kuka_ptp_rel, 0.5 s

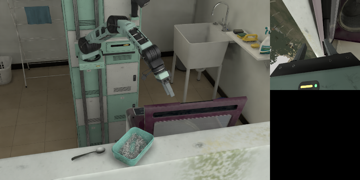R joints -32 47 -16 56 29 46 -83, 904 227 1376, 44 37 -82, -89 5 -46, 60. Torso joints 937. Camera 2019 -222 2211, -80 19 -57, 22 98 2

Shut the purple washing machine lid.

PTP_REL {A1 -2.80, A2 8.26, A3 1.46, A4 -12.19, A5 3.90, A6 4.62, A7 5.04}
